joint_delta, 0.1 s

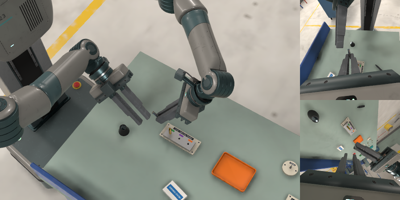R joints 107 12 -109 123 -134 88 -17, 631 21 198, 80 2 -60, 42 69 59, 23. L joints 94 17 -97 53 133 -98 63, 662 71 164, -48 -38 -79, -47 87 -13, 8. Torso joints 694. Camera 1110 -372 1390, -37 33 -87, 75 66 -6

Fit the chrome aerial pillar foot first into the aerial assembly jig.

R536484451561430494415500 L494491493503525495587492
